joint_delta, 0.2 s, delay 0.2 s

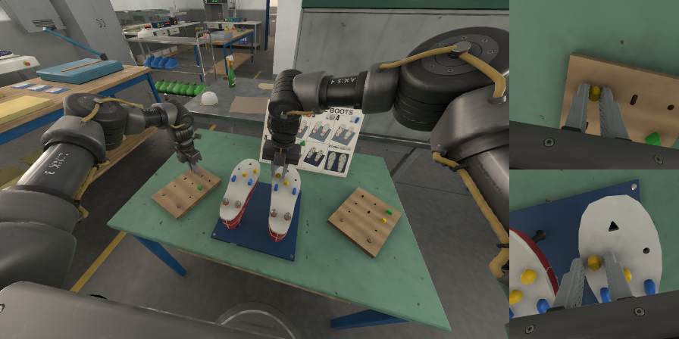R joints 112 -4 -115 79 -68 27 0, 547 -2 165, 0 0 -100, -10 -99 0, 25. L joints 96 29 -125 59 -64 21 -83, 639 385 32, 0 0 -100, -44 -90 0, 14. Torso joints 674. Base. Camera 130 14 592, 70 12 -71, 16 -99 0

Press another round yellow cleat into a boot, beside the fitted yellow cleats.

R514504507504491511499500 L515505504515488499504486 B500500500
